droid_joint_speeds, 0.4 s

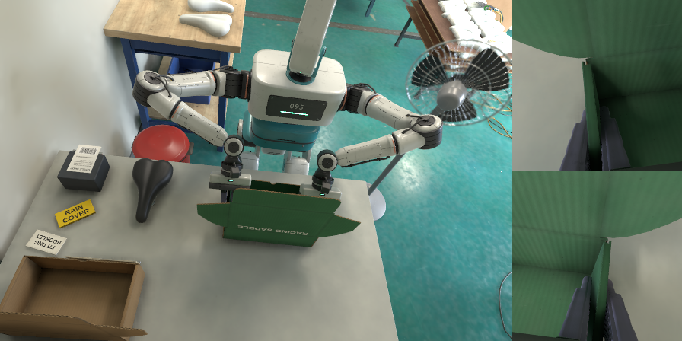R joints 120 50 -123 130 -123 64 90, 508 -202 846, 64 0 -77, -2 -100 -2, 15. L joints 117 26 -120 120 -118 66 102, 513 91 830, 61 -1 -79, -1 -100 1, 10. Torso joints 215. Base. Camera 952 -205 1781, -58 8 -81, -3 99 12

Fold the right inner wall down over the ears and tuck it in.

[0.02, 0.00, 0.01, -0.01, 0.05, 0.00, -0.05, 0.94, 0.00, 0.00, 0.00, 0.00, 0.00, 0.00, 0.00, 0.93, 0.000, 0.000, 0.000, 0.000]
